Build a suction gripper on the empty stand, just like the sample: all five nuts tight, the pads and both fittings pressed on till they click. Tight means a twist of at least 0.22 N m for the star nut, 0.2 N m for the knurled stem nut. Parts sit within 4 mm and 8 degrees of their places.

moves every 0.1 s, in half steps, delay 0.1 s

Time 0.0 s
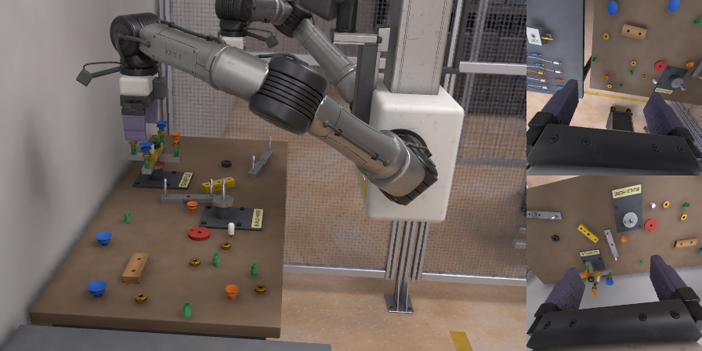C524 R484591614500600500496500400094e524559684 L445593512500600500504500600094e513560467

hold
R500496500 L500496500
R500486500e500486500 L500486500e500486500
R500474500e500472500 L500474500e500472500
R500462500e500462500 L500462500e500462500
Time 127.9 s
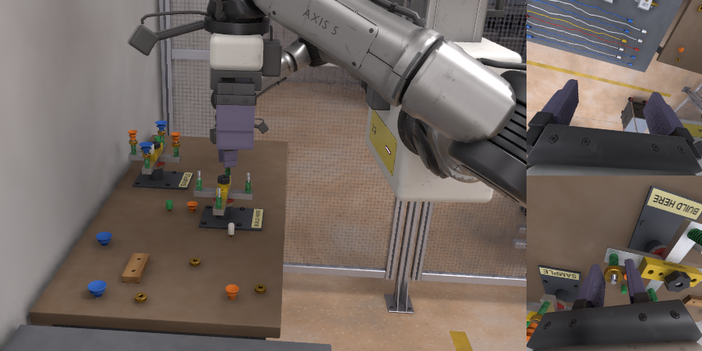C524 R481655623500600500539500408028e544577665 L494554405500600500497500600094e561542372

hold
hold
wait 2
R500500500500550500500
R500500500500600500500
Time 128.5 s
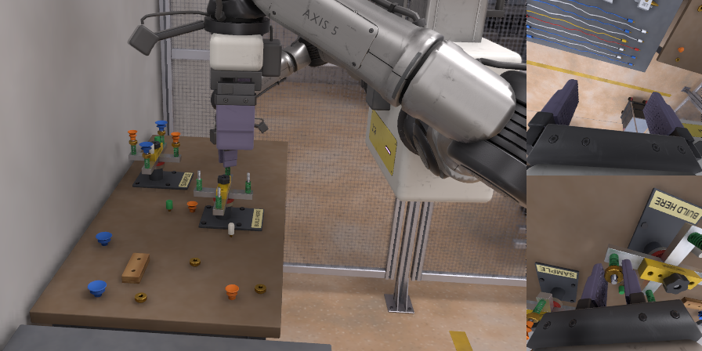C524 R481655623500600500541500409024e544577665 L494554405500600500497500600094e561542372

R500500500500618500500
R501500498500618500500e496500499
R501500498500620500500
R501500498500620500500
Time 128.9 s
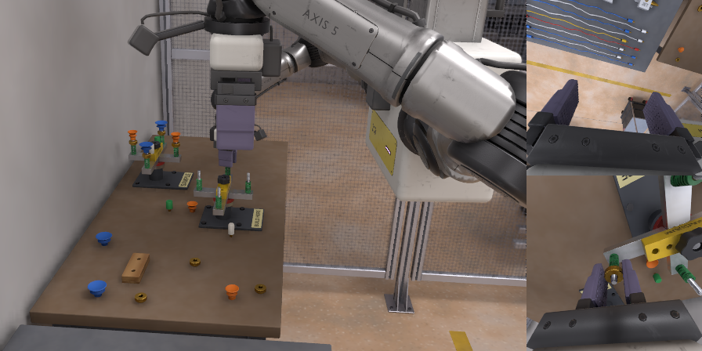C524 R481655623500600500463500407024e544577665 L494554405500600500497500600094e561543372

R501500498500620500500
R501500498500620500500
R501500498500620500500e496498499
R501500498500618500500
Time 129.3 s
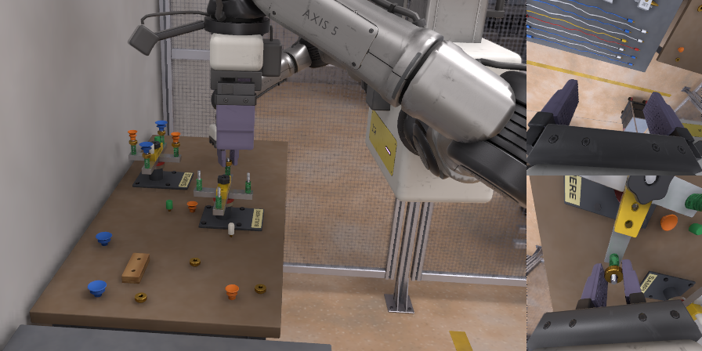C524 R481655623500600500405500470024e544578665 L494554405500600500497500600094e561543372

R499500497498618499500
R499500497498620499500
R499500497500620500500
R499500497500618500500e497494501
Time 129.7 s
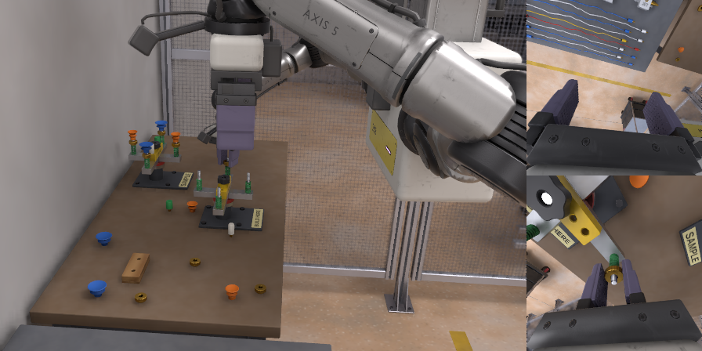C524 R481655623500600500417500555024e544578665 L495554405500600500497500600094e561542372

R499500497500620500500
R499500497500620500500
R498500499500620500500
R498500499500618500500
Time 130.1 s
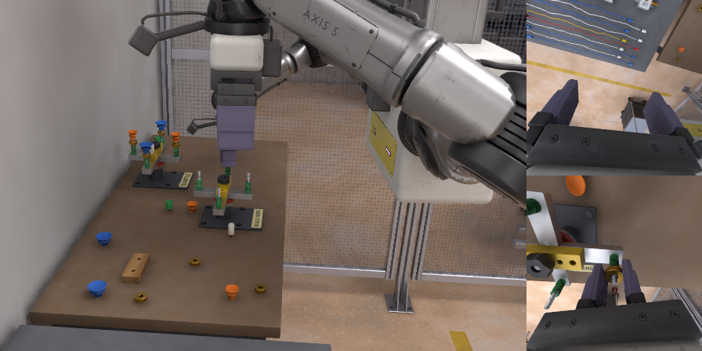C524 R481655623500600500490500600024e544578665 L495554405500600500497500600094e561543372

R498500499500620500500
R498500499500620500500
R498500499500620500500e496498499
R498500499500620500500
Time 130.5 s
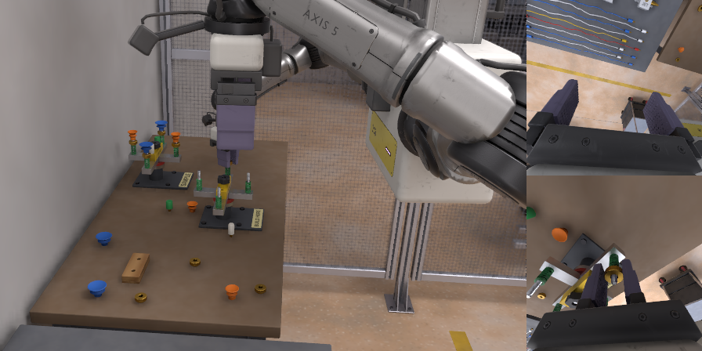C524 R481655623500600500571500571024e544579665 L495554405500600500497500600094e561543372

R498500499500618500500
R500500500500620500500
R500500500500620500500
R500500500500612500510e498498499
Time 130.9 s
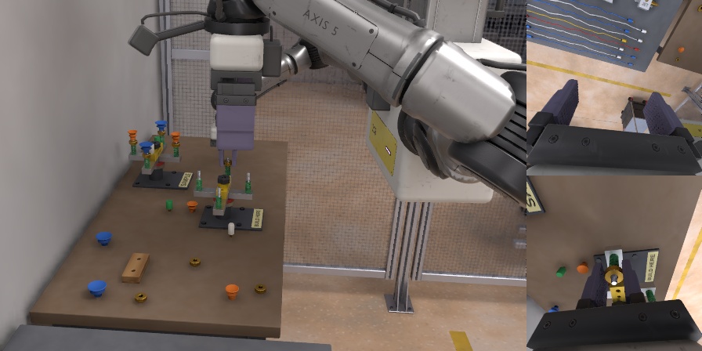C524 R481655623500600500599500490024e544579665 L494554405500600500497500600094e561543372

R500500500500570500507
R500500500500526500500
hold
R500500500500492500500
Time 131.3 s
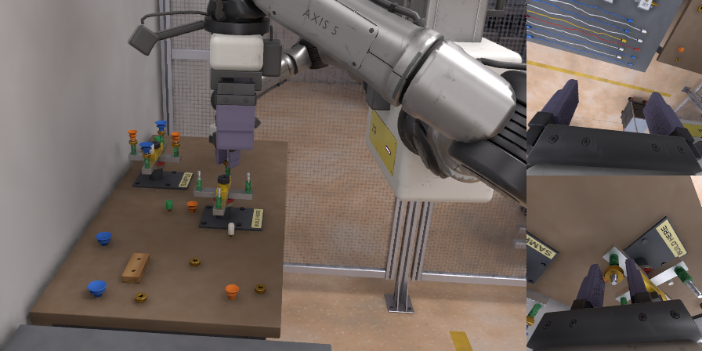C524 R481655623500600500580500440034e544579665 L494554405500600500497500600094e561542372

R500500500500450500500
R500500500500406500500
R500500500500384500500
R500500500500382500500
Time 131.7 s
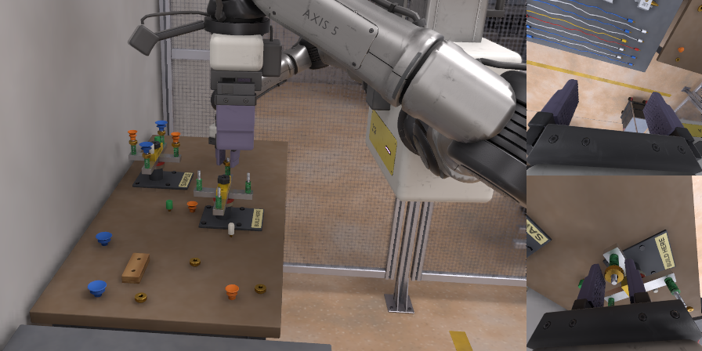C524 R481655623500600500596500472031e544579665 L494554405500600500497500600094e561542372

R500498500500382500500e496496499
R500498500500382500500
R500500500499380502500
R500502500500380500500
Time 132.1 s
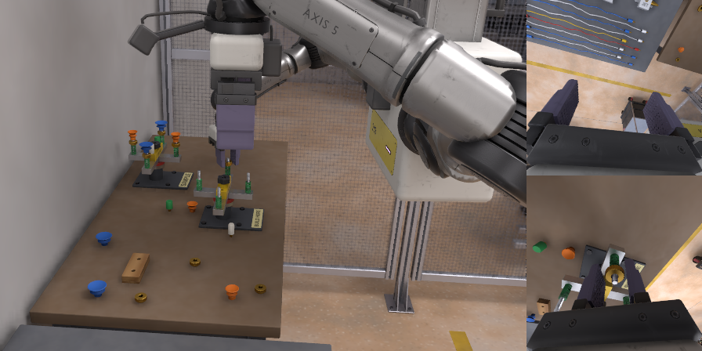C524 R481655623500600500583500556031e544578665 L494554405500600500497500600094e561542372

R500500500500380500500e497492501
R500500500500380500500
R500498500500382500500
R502500501500382500500
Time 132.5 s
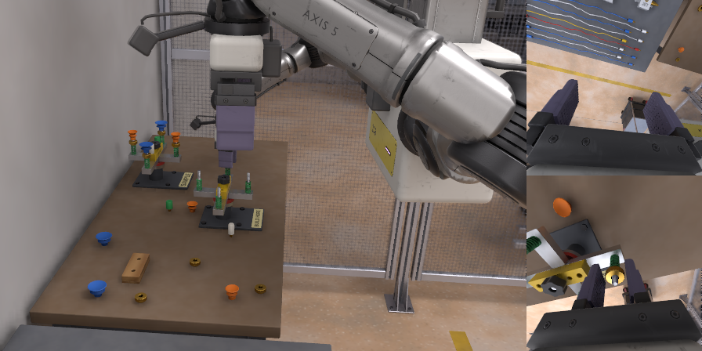C524 R481655623500600500508500600031e544578665 L494554405500600500497500600094e561543372

R500500500500380500500
R500500500500380500500
R500500500500380500500
R500500500500380500500e496496499
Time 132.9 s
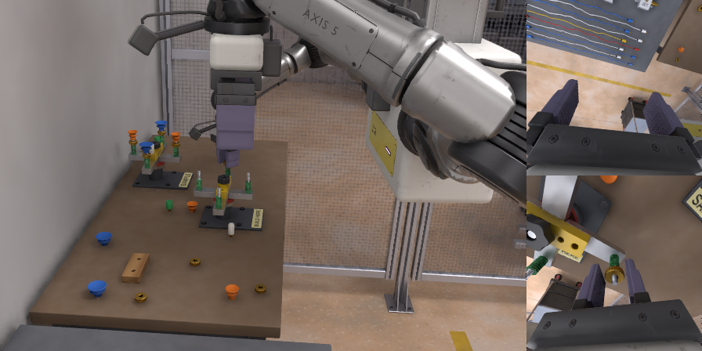C524 R481655623500600500428500570031e544578665 L494554405500600500497500600094e561543372

R500500500500380500500
R498500499500382500500
R500500500500382500500
R500500500500380500500e497492501
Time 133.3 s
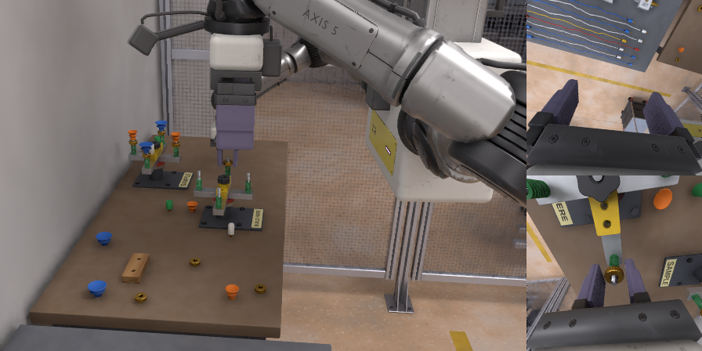C524 R481655623500600500401500489031e544578665 L494554405500600500497500600094e561543372

R500500500500380500500
R500498500500382500500
R502500501501382498500
R500500500500380500500
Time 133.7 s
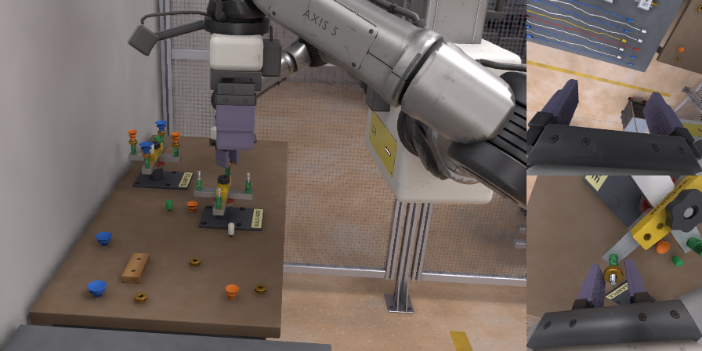C524 R481655623500600500446500416031e544577665 L494554405500600500497500600094e561543372

R498500499500380500500
R500500500500390500469
R500500500500430500500e496496499
R500500500500474500500
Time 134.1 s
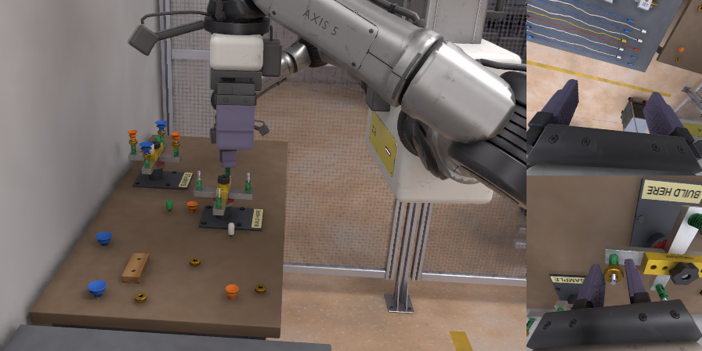C524 R481655623500600500529500404031e544577665 L494554405500600500497500600094e561543372

hold
hold
hold
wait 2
R500500500500550500500
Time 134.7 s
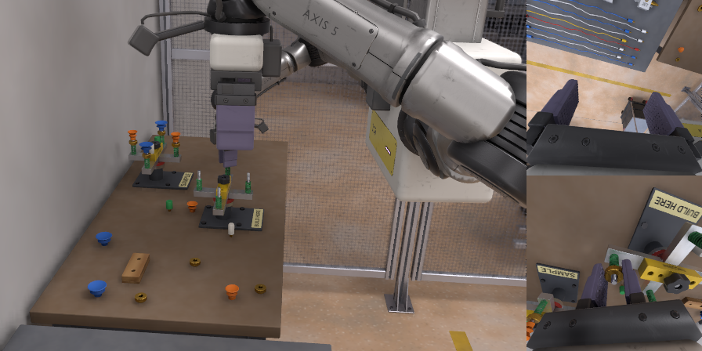C524 R481655623500600500540500408024e544577665 L494554405500600500497500600094e561543372

R500502500500598500500
R500502500500618500500
R501502498500618500500e496500499
R501502498500620500500
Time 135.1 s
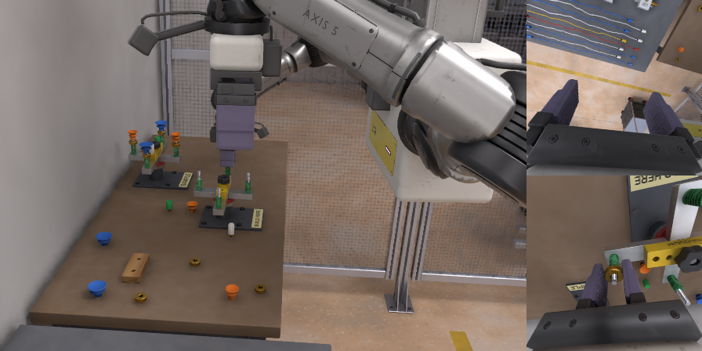C524 R481655623500600500484500401024e544577665 L494554405500600500497500600094e561543372

R501502498500620500500
R501502498500620500500
R501502498500620500500
R501502498500618500500e496498499
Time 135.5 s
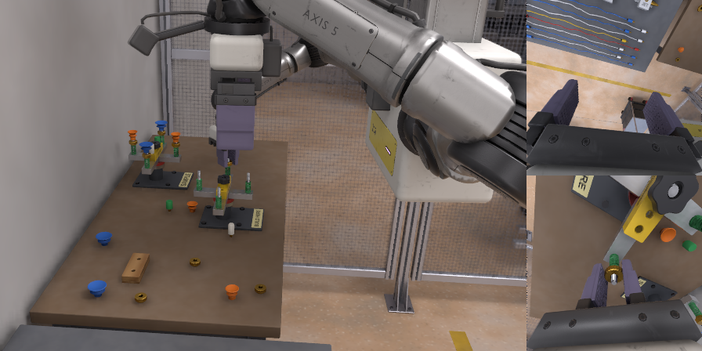C524 R481655623500600500413500450024e544578665 L494554405500600500497500600094e561543372

R501502498498618499500
R499502497498620499500
R499502497500620500500
R499502497500620500500
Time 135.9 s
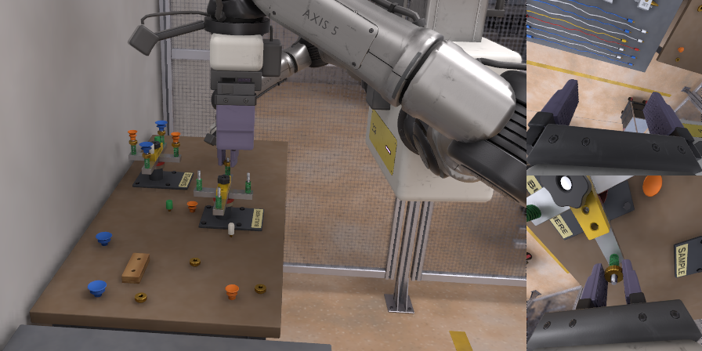C524 R481655623500600500407500536024e544578665 L494554405500600500497500600094e561542372

R499502497500620500500e496500499
R499502497500618500500
R498502499500618500500
R498502499500620500500
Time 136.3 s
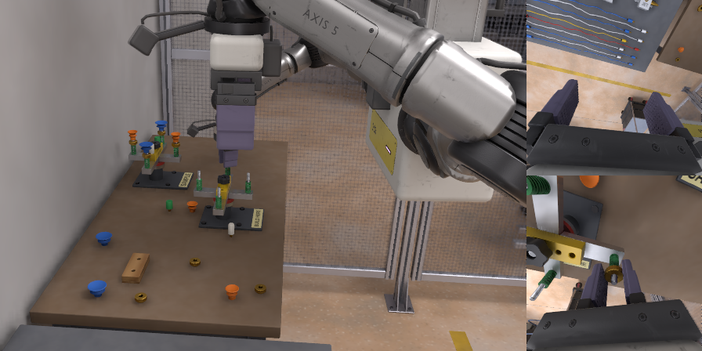C524 R481655623500600500469500595024e544578665 L494554405500600500497500600094e561542372

R498502499500620500500e496500499
R498502499500618500500
R498502499500618500500
R498502499500620500500
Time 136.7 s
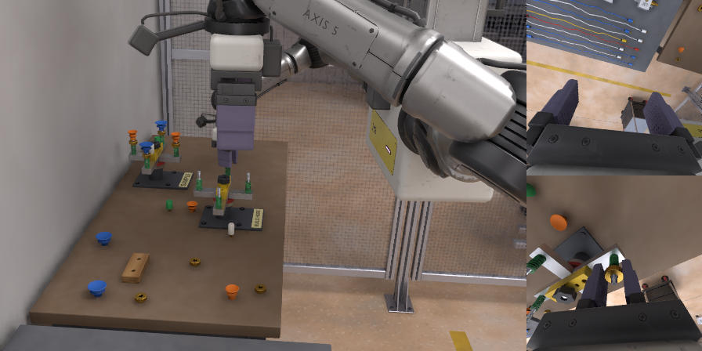C524 R481655623500600500553500585024e544578665 L495554405500600500497500600094e561542372

R498502499500620500500
R498502499500618500500e497494501
R500502500500618500500
R500502500500620500500
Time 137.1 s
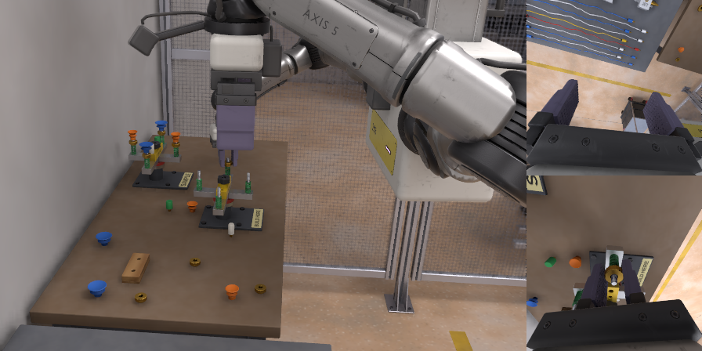C524 R481655623500600500599500512024e544578665 L494554405500600500497500600094e561543372

R500502500500612500510
R500502500500570500507
R500502500500526500500
hold
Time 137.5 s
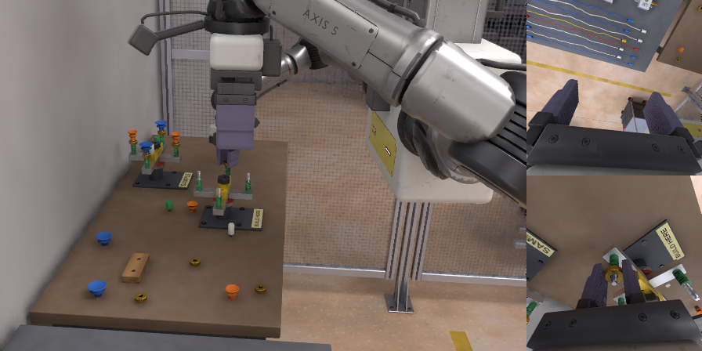C524 R481655623500600500581500442024e545579665 L494554405500600500497500600094e561543372

hold
hold
R500498500500492500500
R500498500500450500500
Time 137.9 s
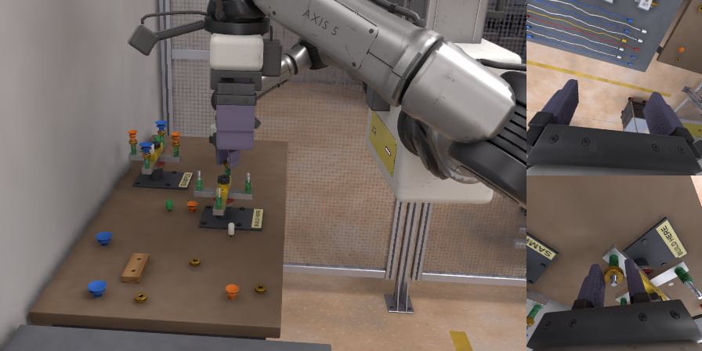C524 R481655623500600500580500440031e544579665 L494554405500600500497500600094e561543372

R500500500500406500500
R500500500500384500500
R500500500500382500500e496496499
R500500500500382500500
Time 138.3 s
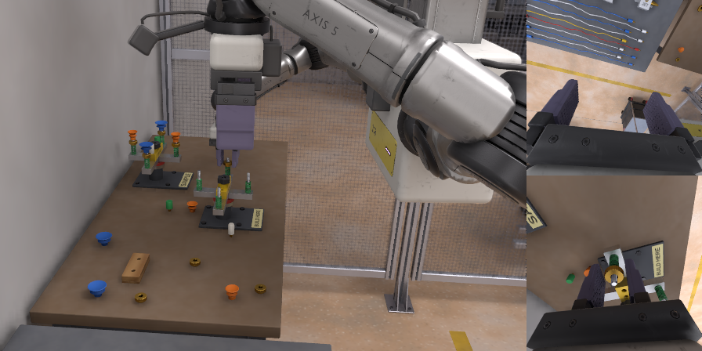C524 R481655623500600500600500494031e545579665 L494554405500600500497500600094e561543372

R500500500500382500500
R500500500500380500500
R500500500499380502500e496496499
R500500500500382500500
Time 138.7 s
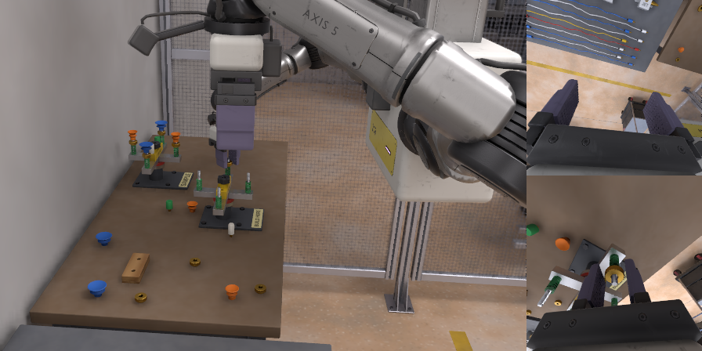C524 R481655623500600500568500573031e544579665 L494554405500600500497500600094e561543372

R500500500500380500500
R500500500500380500500
R500500500500382500500
R500500500500382500500e496496499
